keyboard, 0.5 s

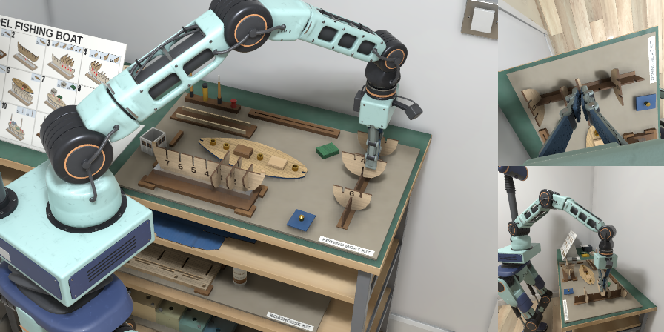R 279 1118 1375, 1 100 0, -38 1 -92, 3. Camera 2017, 0 64 77, 100 0 0

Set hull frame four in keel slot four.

> a54 r44 w3 q15 x3
